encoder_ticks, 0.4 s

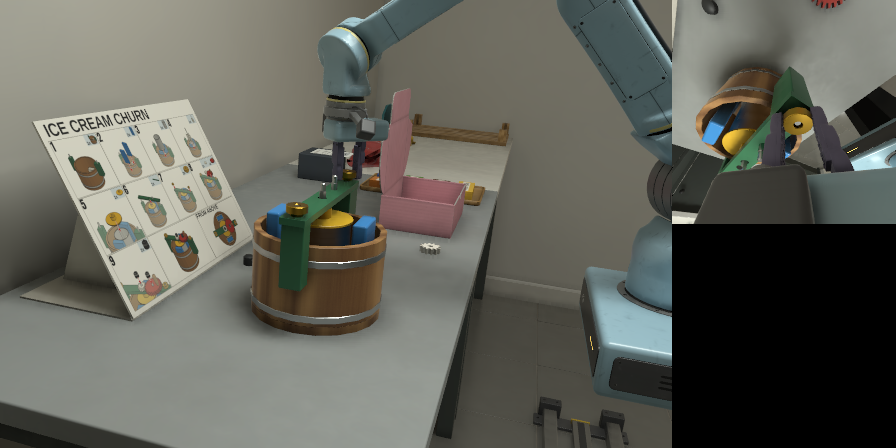R joints -20 36 -24 93 -1 65 13, 599 37 191, 0 0 -100, -65 -76 0, 27. Torso joints 515. Base. Camera 320 1040 407, 26 -92 -28, -95 -29 7
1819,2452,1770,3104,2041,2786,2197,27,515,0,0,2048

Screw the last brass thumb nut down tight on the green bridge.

1734,2494,1608,3095,2146,2831,2670,21,516,0,0,2048
